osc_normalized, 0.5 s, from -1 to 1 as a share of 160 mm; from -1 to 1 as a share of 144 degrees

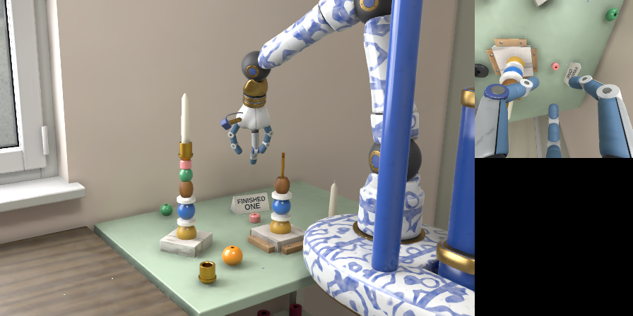R 465 93 239, 26 -16 -95, 85 -44 31, 54, tips 0 -34 146, 30 18 147, -31 17 147. Base. Camera -719 966 613, 79 -55 -26, -57 -82 1

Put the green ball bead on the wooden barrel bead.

[0.634, 0.297, -0.100, 0.003, 0.019, 0.073, 0.25, 0.000, 0.000, 0.000, 0.000, 0.000, 0.000, 0.000, 0.000, 0.000, 0.000, 0.000, 0.000]
